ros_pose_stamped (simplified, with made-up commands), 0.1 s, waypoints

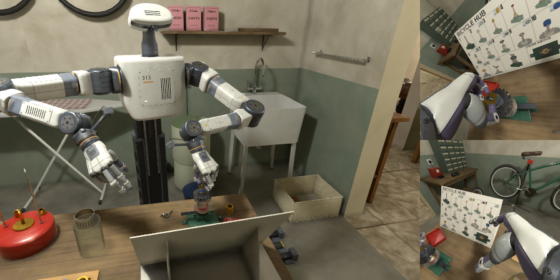R 524 -236 1048, 9 56 -82, 99 -17 0, 96, tips 15 -11 124, 24 102 126, 6 105 125, -10 40 66, -21 39 59. L 501 40 916, 0 0 -100, -98 -17 0, 15, tips 18 -25 107, 17 -66 108, 6 -44 67, -10 -40 60, -21 -40 54. Base. Camera 1230 -329 1470, -81 44 -40, 47 88 1
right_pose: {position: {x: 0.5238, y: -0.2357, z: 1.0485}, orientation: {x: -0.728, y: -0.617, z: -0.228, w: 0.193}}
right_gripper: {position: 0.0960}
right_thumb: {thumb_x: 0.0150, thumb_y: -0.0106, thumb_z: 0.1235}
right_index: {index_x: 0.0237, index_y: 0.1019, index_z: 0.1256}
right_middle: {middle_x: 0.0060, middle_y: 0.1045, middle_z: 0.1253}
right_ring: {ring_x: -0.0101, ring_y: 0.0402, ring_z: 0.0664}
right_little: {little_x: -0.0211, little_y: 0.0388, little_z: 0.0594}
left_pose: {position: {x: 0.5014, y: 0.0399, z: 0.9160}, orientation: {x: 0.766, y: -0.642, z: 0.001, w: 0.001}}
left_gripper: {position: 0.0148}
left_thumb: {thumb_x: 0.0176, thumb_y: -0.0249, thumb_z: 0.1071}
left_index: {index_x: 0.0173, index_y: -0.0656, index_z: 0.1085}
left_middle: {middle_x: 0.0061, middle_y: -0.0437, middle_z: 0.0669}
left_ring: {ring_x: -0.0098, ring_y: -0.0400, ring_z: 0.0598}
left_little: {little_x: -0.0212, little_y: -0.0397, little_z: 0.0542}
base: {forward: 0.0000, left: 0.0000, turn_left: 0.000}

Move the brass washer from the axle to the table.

right_pose: {position: {x: 0.5245, y: -0.2350, z: 1.0492}, orientation: {x: -0.729, y: -0.617, z: -0.227, w: 0.193}}
right_thumb: {thumb_x: 0.0151, thumb_y: -0.0098, thumb_z: 0.1235}
right_index: {index_x: 0.0239, index_y: 0.1033, index_z: 0.1249}
right_middle: {middle_x: 0.0061, middle_y: 0.1048, middle_z: 0.1253}
right_ring: {ring_x: -0.0102, ring_y: 0.0406, ring_z: 0.0660}
right_little: {little_x: -0.0207, little_y: 0.0388, little_z: 0.0595}
left_pose: {position: {x: 0.5014, y: 0.0399, z: 0.9360}, orientation: {x: 0.765, y: -0.644, z: 0.001, w: 0.000}}
left_gripper: {position: 0.0002}
left_thumb: {thumb_x: 0.0172, thumb_y: -0.0342, thumb_z: 0.1024}
left_index: {index_x: 0.0197, index_y: -0.0525, index_z: 0.1025}
left_middle: {middle_x: 0.0061, middle_y: -0.0437, middle_z: 0.0639}
left_ring: {ring_x: -0.0098, ring_y: -0.0410, ring_z: 0.0568}
left_little: {little_x: -0.0212, little_y: -0.0407, little_z: 0.0522}
base: {forward: -0.0002, left: -0.0007, turn_left: 0.000}
